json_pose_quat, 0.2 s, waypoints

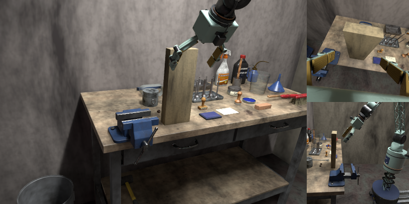R 847 267 300, 57 1 -82, 3 -100 1, 176. Camera 46 811 511, 84 -40 -37, -41 -91 5
{"arm": {"position": [0.847, 0.267, 0.300], "rotation": [0.000, 0.955, 0.015, 0.298], "gripper": 0.176}}

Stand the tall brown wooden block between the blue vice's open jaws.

{"arm": {"position": [0.854, 0.264, 0.296], "rotation": [0.001, 0.955, -0.003, 0.297]}}
